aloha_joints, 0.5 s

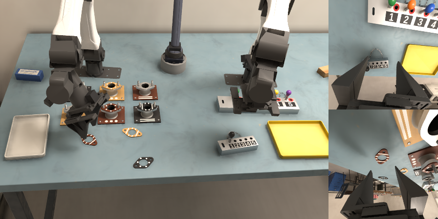R joints -1 9 114 45 62 -73, 402 -260 46, 20 47 -86, -96 26 -8, 60. L joints 15 14 91 78 90 14, 331 218 112, -4 2 -100, 2 100 2, 75. Camera 1092 -63 793, -73 3 -68, -2 100 6
[0.260, 0.249, 1.587, 1.353, 1.577, 0.240, 1.00, -0.012, 0.149, 1.984, 0.781, 1.076, -1.280, 0.80]

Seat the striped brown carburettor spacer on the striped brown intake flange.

[0.260, 0.249, 1.587, 1.353, 1.577, 0.240, 1.00, -0.012, 0.175, 1.984, 0.777, 1.076, -1.284, 0.80]
